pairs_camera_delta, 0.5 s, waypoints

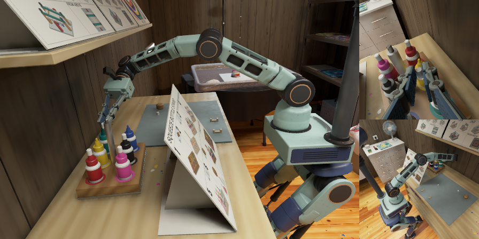R -259 1 836, -17 79 -58, -97 -3 24, 13. Base. Camera 1342, -7 -91 -40

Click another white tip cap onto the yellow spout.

position x=-12 y=+18 z=-50 rotation rx=-0.6 ry=-4.8 rz=-1.7 grip=-3
